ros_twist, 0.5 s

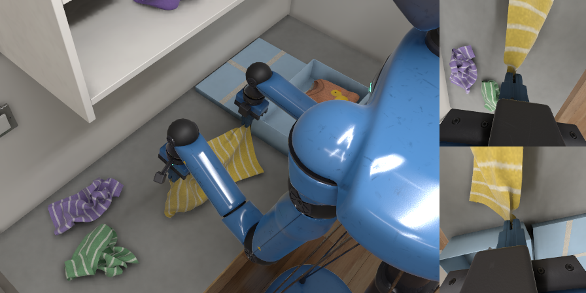R 509 -184 174, 12 0 -99, 99 0 12, 3. L 509 149 237, 20 0 -98, -98 1 -20, 3. Base. Camera -55 649 1333, 39 -48 -79, -77 -64 1

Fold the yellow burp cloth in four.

right_twist: {linear: {x: -0.002, y: -0.042, z: 0.093}, angular: {x: -0.01, y: -0.12, z: 0.00}}
right_gripper: {position: 0.004}
left_twist: {linear: {x: 0.000, y: 0.001, z: 0.004}, angular: {x: 0.00, y: 0.00, z: 0.00}}
left_gripper: {position: 0.005}
cmd_vel: {linear: {x: 0.000, y: 0.000}, angular: {z: 0.000}}
